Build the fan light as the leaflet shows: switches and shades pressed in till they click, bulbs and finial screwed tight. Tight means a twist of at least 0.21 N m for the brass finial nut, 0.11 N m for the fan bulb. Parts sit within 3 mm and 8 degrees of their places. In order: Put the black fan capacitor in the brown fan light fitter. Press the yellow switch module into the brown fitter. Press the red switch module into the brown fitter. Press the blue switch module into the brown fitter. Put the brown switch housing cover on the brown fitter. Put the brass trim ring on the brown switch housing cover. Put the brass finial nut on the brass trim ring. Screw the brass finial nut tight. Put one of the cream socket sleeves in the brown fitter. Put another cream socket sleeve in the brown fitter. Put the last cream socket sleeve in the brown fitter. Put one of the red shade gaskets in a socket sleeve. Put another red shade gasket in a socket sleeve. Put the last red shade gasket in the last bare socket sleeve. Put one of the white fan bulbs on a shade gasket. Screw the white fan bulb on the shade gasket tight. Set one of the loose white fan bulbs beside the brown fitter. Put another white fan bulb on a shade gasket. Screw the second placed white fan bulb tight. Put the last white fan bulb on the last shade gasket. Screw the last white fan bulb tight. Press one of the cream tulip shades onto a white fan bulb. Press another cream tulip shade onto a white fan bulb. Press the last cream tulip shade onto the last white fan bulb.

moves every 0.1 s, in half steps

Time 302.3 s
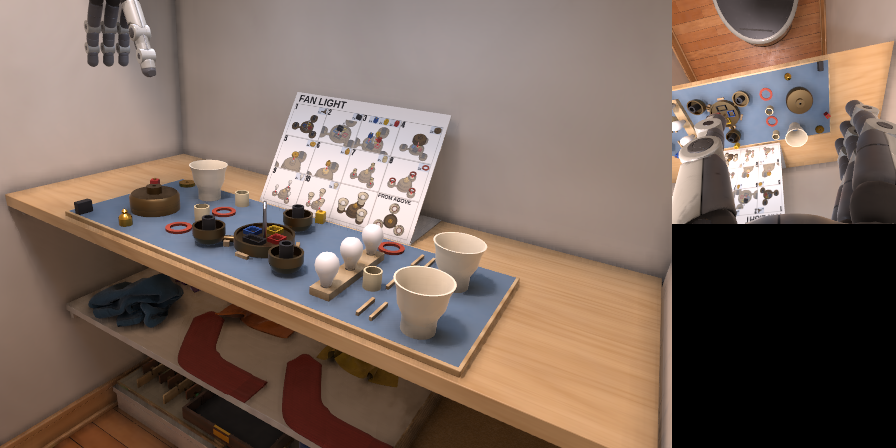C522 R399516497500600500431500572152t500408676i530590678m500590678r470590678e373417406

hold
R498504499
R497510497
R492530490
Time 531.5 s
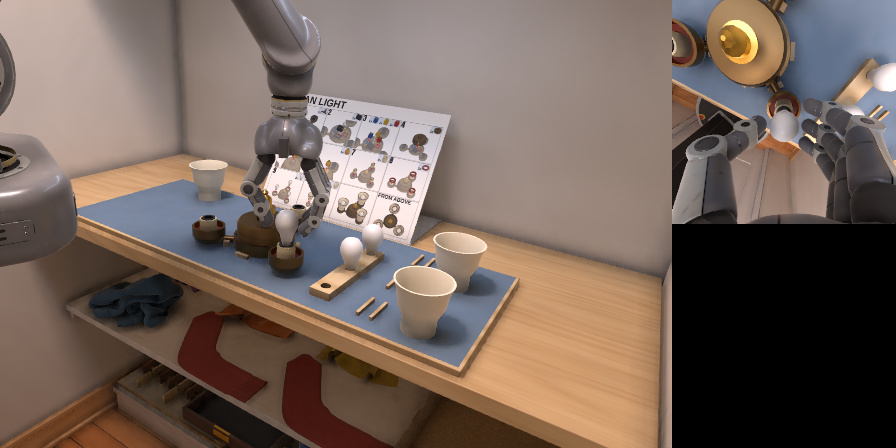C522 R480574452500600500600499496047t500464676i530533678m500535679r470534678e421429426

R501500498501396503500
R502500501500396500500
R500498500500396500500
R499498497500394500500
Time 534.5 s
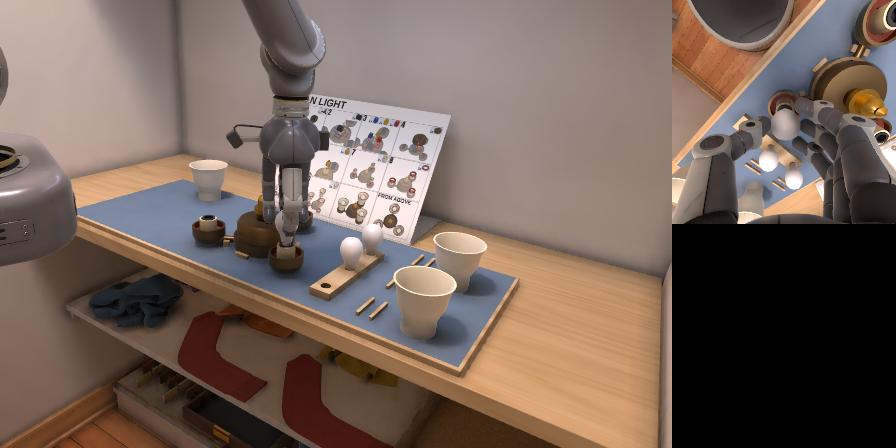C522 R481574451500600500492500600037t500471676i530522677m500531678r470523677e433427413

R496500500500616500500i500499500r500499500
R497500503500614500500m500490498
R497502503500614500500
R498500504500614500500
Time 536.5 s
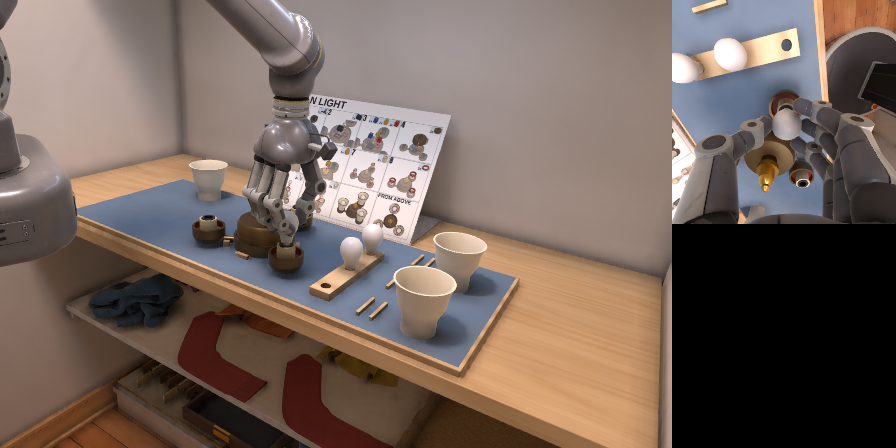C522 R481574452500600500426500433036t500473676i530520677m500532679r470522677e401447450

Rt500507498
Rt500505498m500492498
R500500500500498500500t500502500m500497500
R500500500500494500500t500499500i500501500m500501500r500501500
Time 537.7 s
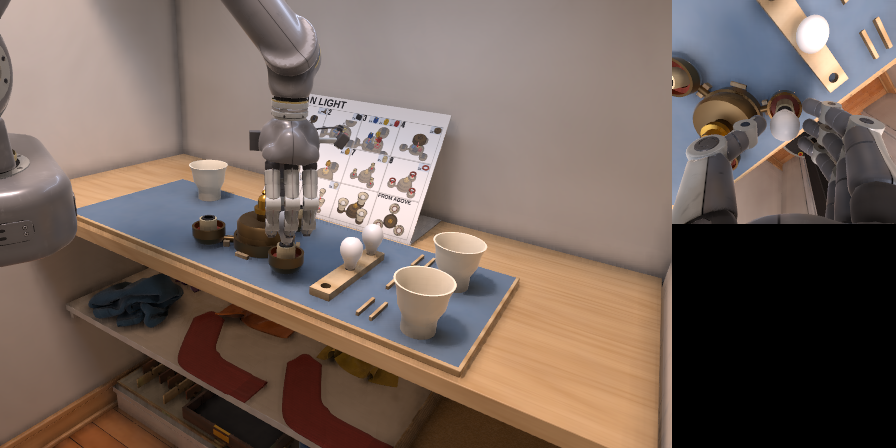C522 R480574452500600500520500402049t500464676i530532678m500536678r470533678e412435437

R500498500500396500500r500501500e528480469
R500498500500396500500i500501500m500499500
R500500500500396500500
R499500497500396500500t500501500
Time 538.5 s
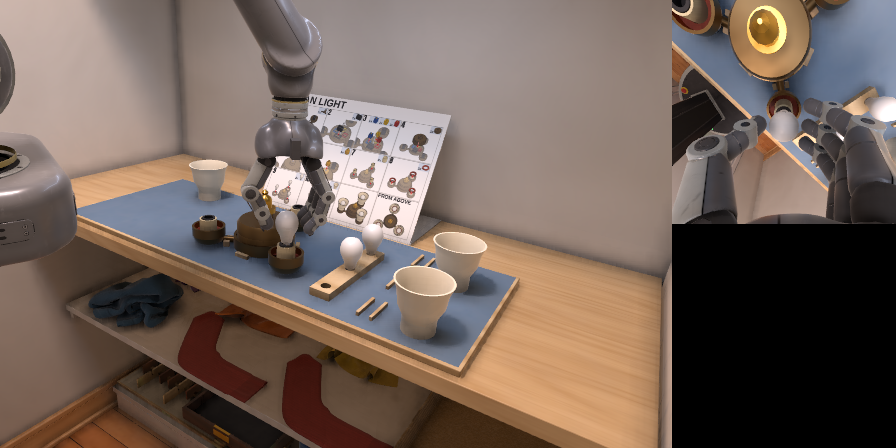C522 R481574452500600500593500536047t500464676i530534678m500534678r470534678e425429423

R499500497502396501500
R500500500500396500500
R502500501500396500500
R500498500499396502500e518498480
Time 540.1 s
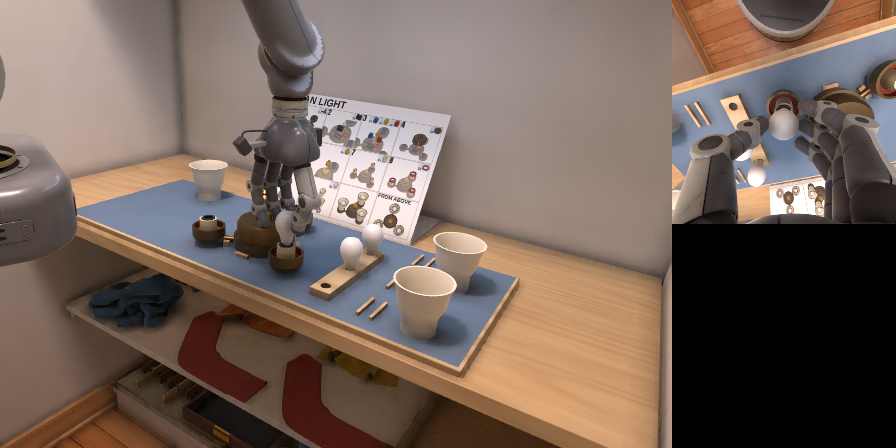C522 R481574452500600500437500577038t500468676i530527678m500530679r470527678e436427410

Rt500504499i500499500m500497499r500499500
Rt500509497i500497499m500493498r500497499
Rt500514495i500495498m500489497r500494498
Rt500515495i500494498m500489497r500494498
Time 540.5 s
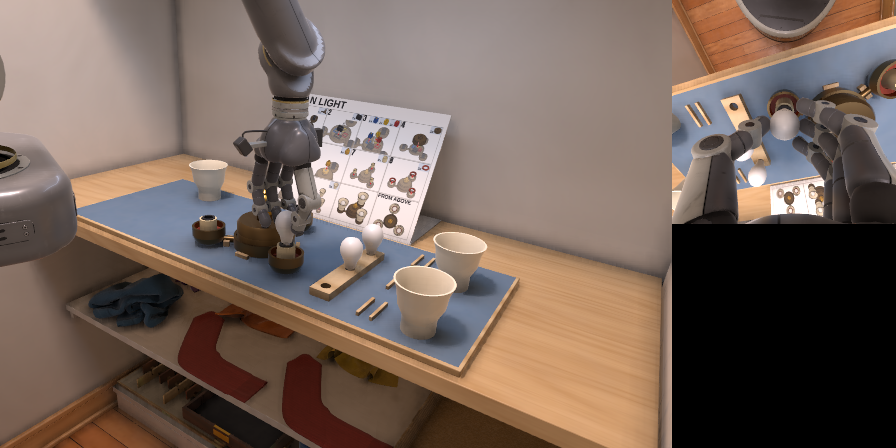C522 R481574451500600500437500578036t500470676i530523677m500530678r470523677e436427410

R500500500500504500500t500515495i500495499m500488497r500495499
R500500500500526500500m500487497
R498500499500554500500i500498500m500486497r500498500
R498500499500580500500
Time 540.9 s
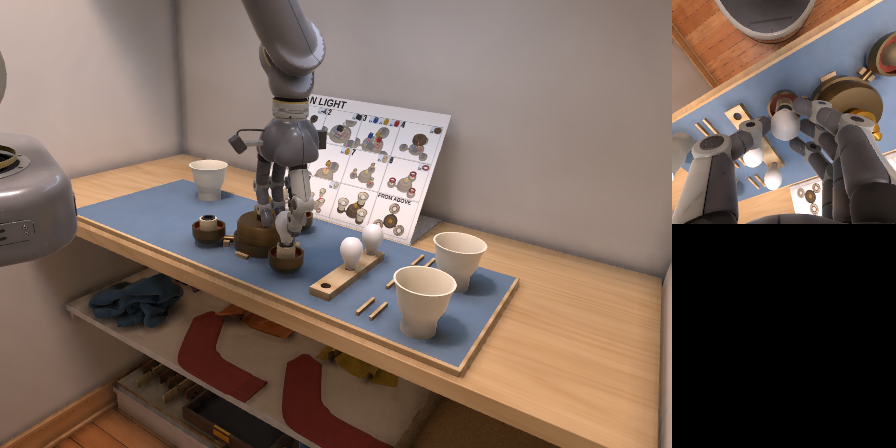C522 R481574451500600500462500592036t500471675i530519676m500530679r470519676e435427411

R498500499500596500500t500515496i500499500r500499500
R496500498500604500500
R497500501500606500500e473502530
R497500503500604500500
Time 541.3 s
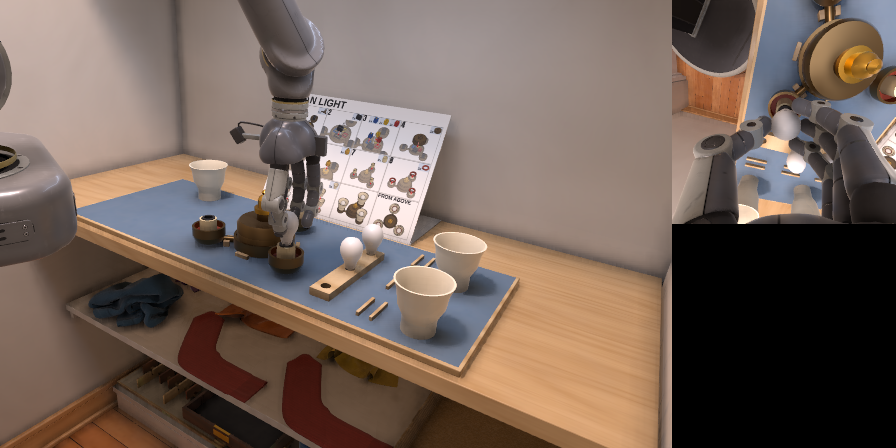C522 R480574451500600500540500592036t500472676i530518676m500531679r470518676e431427416

R497500503500604500500i500498500m500483496r500499500
R498500504500604500500
R498500504500604500500
R498500504500604500500
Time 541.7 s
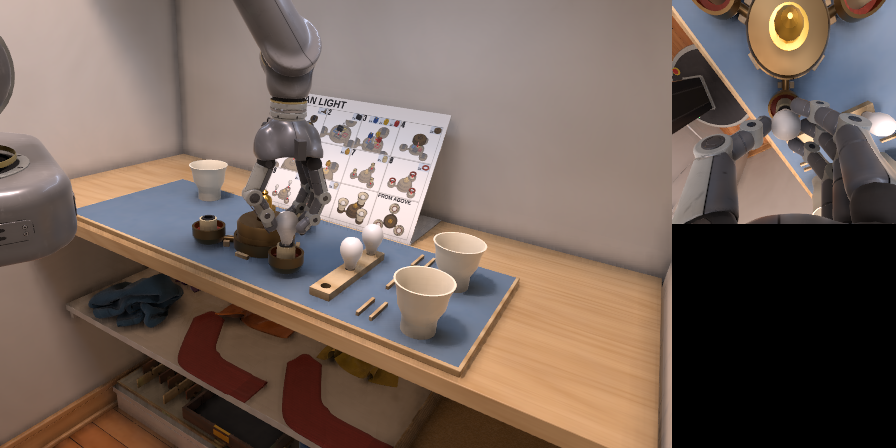C522 R480574451500600500590500543036t500472676i530517676m500531679r470518676e425428422

R500500504500604500500
R500500504500604500500t500513496i500501500m500484496
R502500505500602500500t500512496e469516539
R502500505500602500500t500511496m500485496r500501500
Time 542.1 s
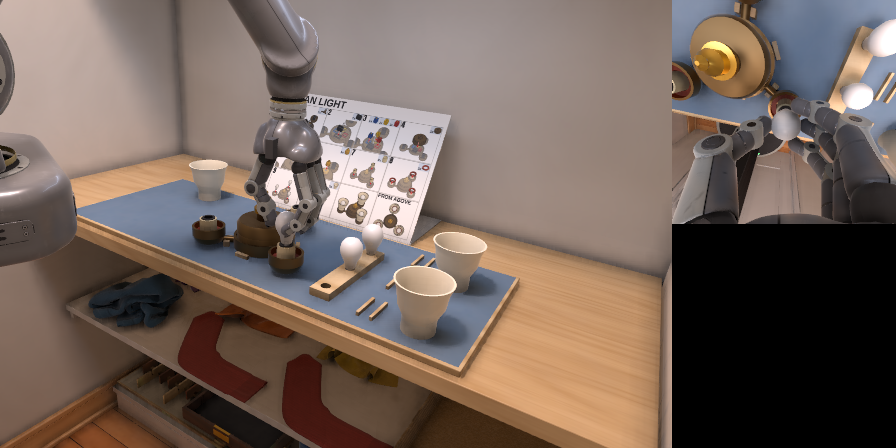C522 R480574452500600500590500456036t500472676i530517676m500531679r470518676e419431429

R503500503500604500500i500501500m500484496
R503500503500604500500
R503500503500600500500t500512496m500483496
R504500502500586500500t500513496i500499500r500499500
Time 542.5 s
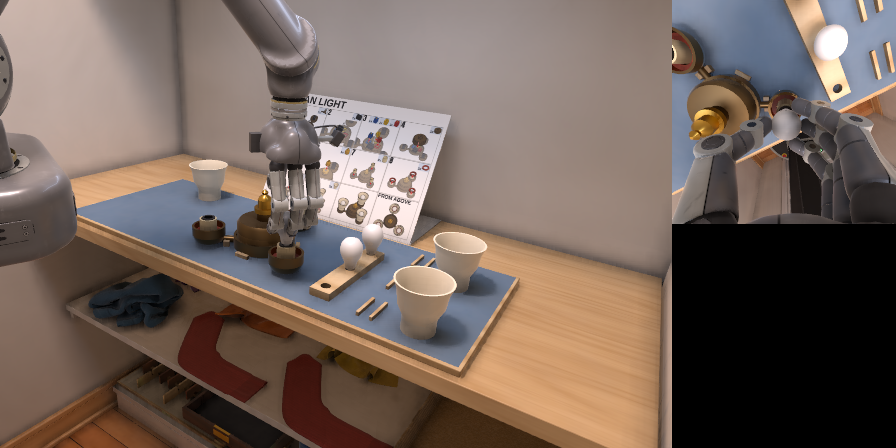C522 R480574452500600500532500405036t500473676i530518676m500532679r470518676e412435437

R504500502500568500500t500513496m500482496
R502502501500562500500t500513496m500481495r500498500
R503502499500560500500m500481495r500499500
R501502498500560500500t500511497m500484496
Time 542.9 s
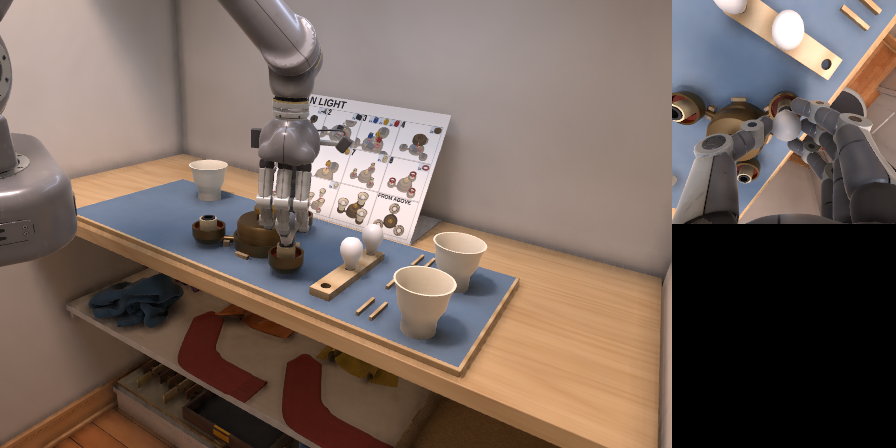C522 R481574452500600500485500401035t500474675i530517676m500532679r470517676e408439442

R500502500500560500500t500510497i500501500r500501500
R501502498500560500500t500508497m500485496
R502502496500562500500t500507498i500502501r500502501
R503502497500562500500m500482495
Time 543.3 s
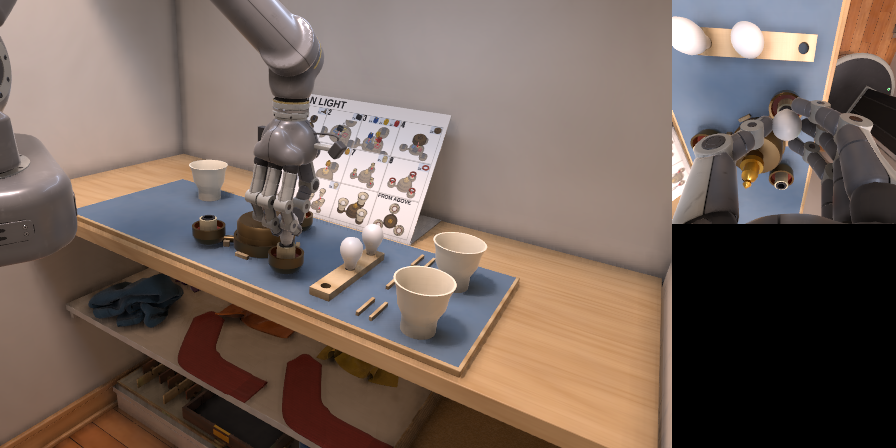C522 R481574452500600501442501419036t500473675i530518676m500532679r470518676e404444447

R501500498499556502500t500509497r500501500
R500500500499534502500i500500499m500482495
hold
hold
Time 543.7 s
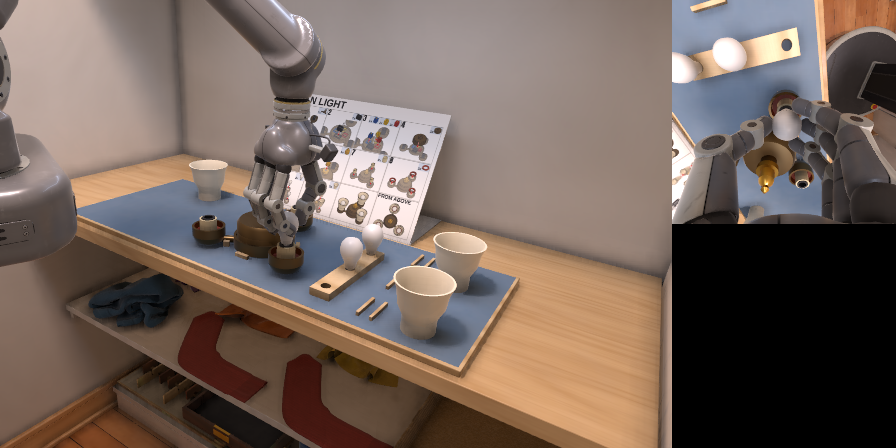C522 R481574452500600500426500432036t500473675i530518676m500532679r470519676e402447450

Rt500507498m500486496r500499500
Rt500503499m500495499r500499500
Rt500499500i500501500m500501500r500501500
Rt500498500i500503501m500502500r500503500
Rt500497500i500504501m500503500r500505500
Rt500496500i500505501m500504500r500505500
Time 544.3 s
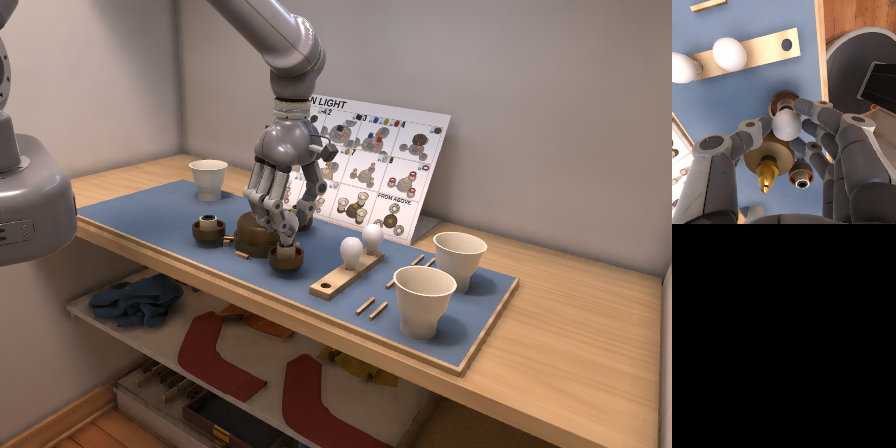C522 R481574452500600500426500432041t500471675i530521676m500535680r470522676e402447450

Rt500490500i500512501m500506499r500513501
Rt500492500i500512501m500502498
Ri500510501m500498499r500510501
Rr500505501
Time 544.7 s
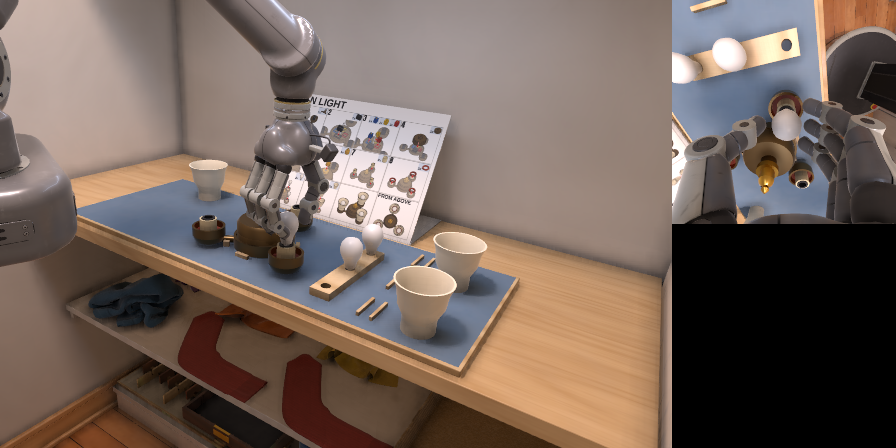C522 R481574452500600500426500433051t500463676i530533678m500537678r470534677e402447451

hold
Rm500499500
Ri500501500
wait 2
R500494500t500499500i500502500m500501499r500502500
R500484500
R501468498500496500500m500501500
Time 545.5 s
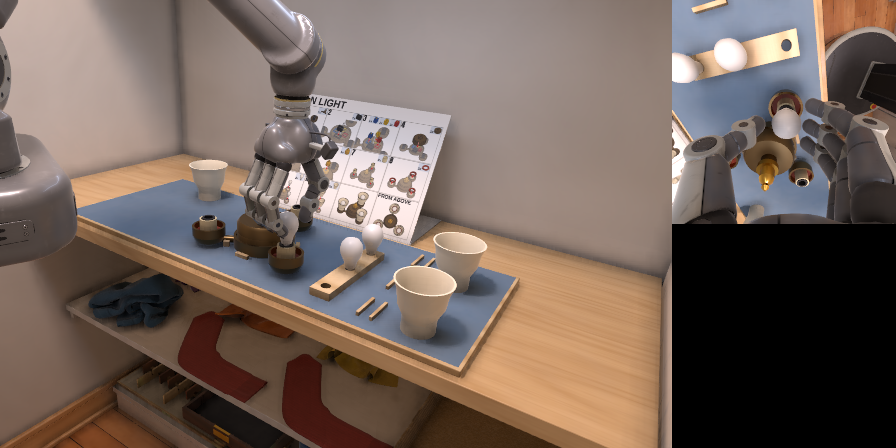C522 R481573452500600500426500433051t500462676i530536678m500536678r470536678e401446450

R503454499500486500500
R506456501500466500500
R513468500500444500500
R519484498500422500500
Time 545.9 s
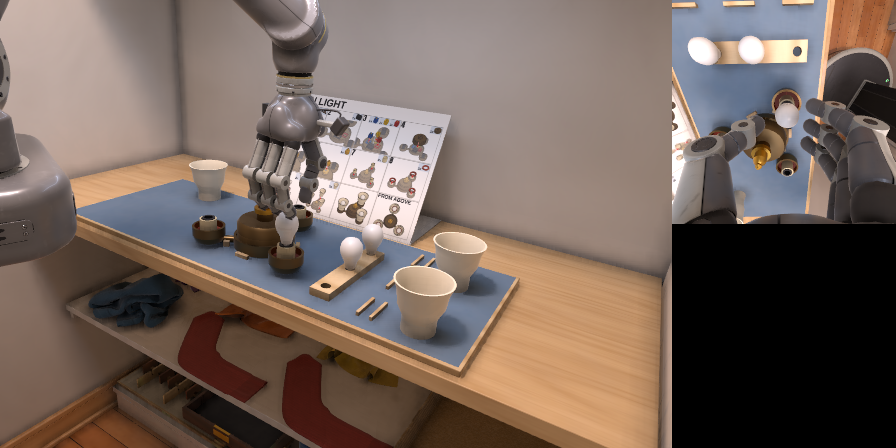C522 R483564452500600500446500416052t500461676i530537678m500537678r470537678e402439443

R521494497500404500500
R521498497500398500500
R522500499500398500500
R523500497500396500500
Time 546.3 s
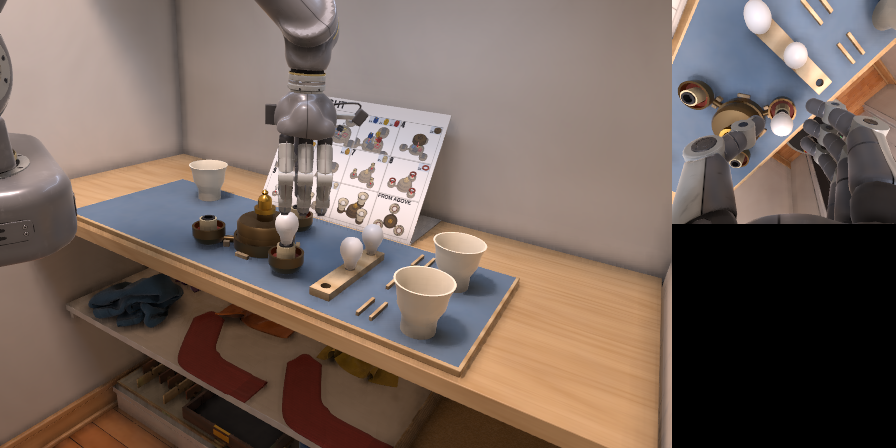C522 R487563452500600500520500402052t500461676i530537678m500537678r470537678e412433435

R523498497500396500500e538488471
R523498497500396500500
R521500497500398500500
R523500497500396500500
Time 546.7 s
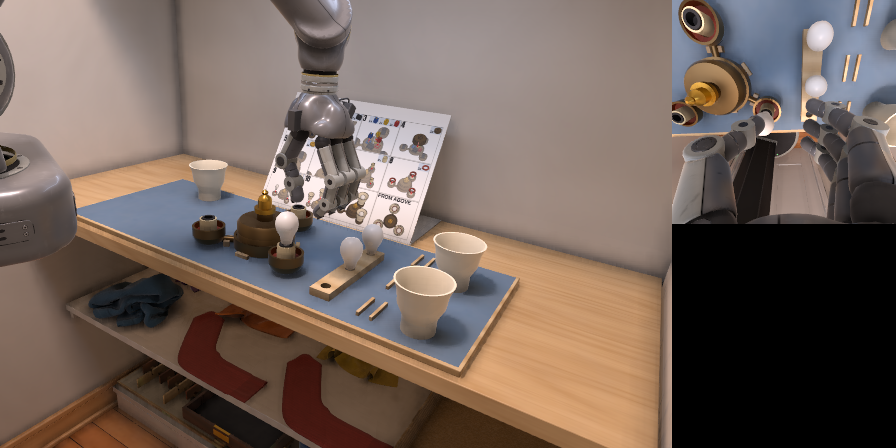C522 R493563451500600499585500447052t500461676i530537678m500537678r470537678e421431428

R523500497500396500500
R521500497502396501500
R523498497502398501500
R523498497500398500500
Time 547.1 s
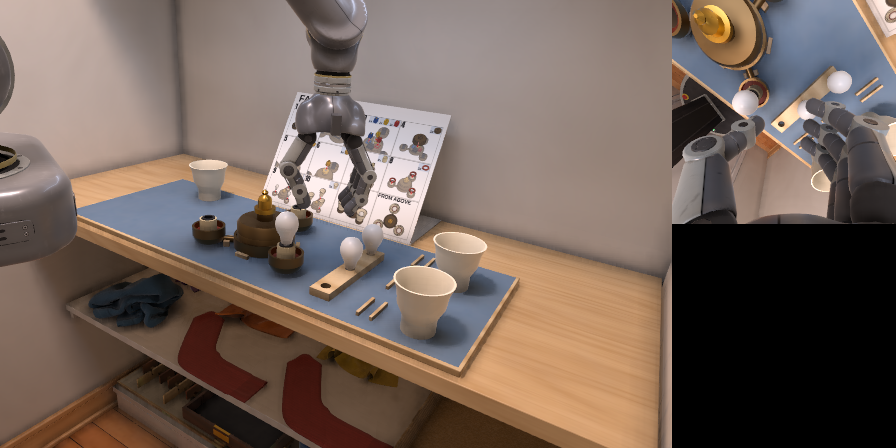C522 R497563451500600500599500515052t500461676i530537678m500537678r470537678e429429421

R521500497500396500500
R523500497500396500500
R523500497500396500500e528504482
R523502497500398500500
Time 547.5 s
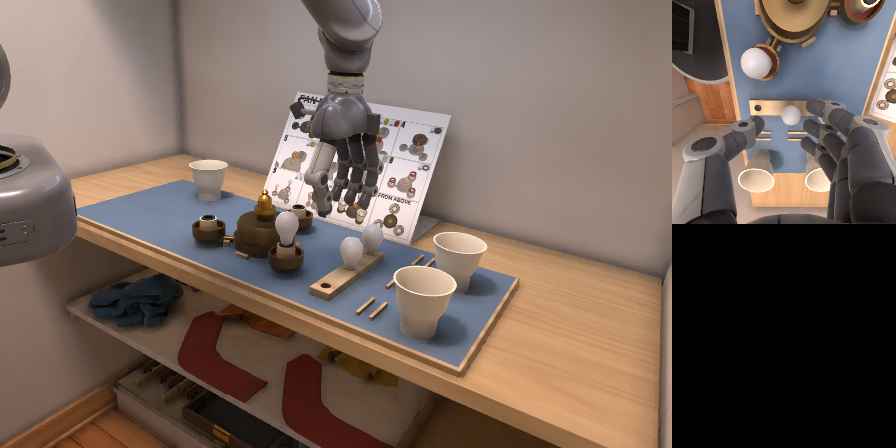C522 R503563450500600500548500588052t500461676i530537678m500537678r470537678e436430416

R521506498500398500500
R521516497500398500500
R523526497500400500500
R519536498500414500500
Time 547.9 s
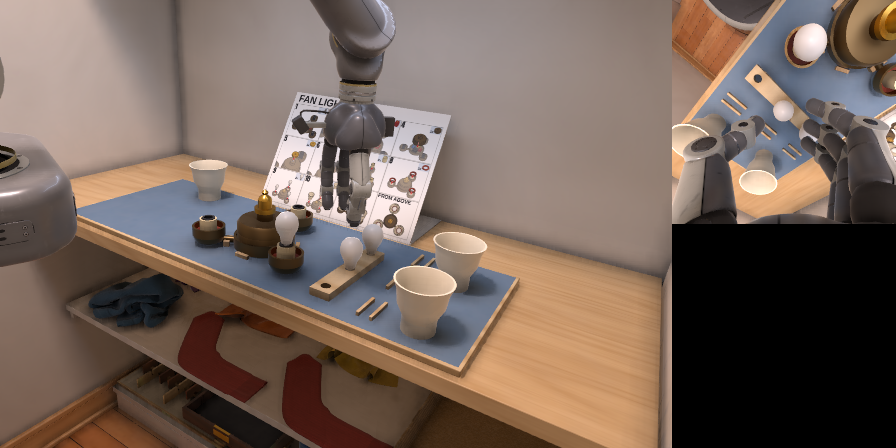C522 R508567450500600500472500596052t500461676i530537678m500537678r470537678e444432412

R514538498500434500500
R509528500500460500500
R503516499500480500500
hold
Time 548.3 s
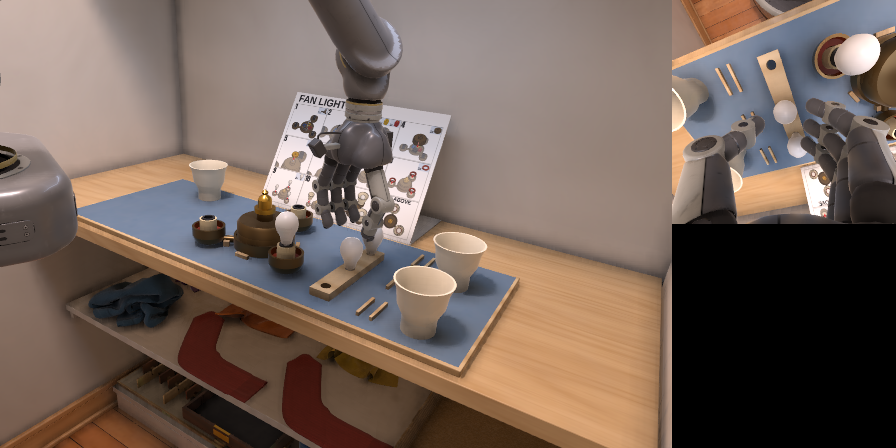C522 R510573450500600499440500580052t500461676i530537678m500537678r470537678e450436411

R501500498
hold
hold
R500512500
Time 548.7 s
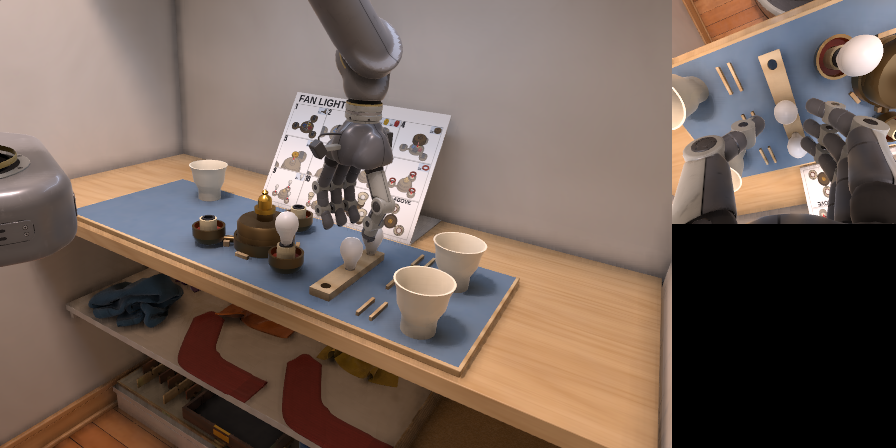C522 R510573449500600499440500580052t500461676i530537678m500537678r470537678e450436411

R502526501
R502536501
R500536500
R498532499
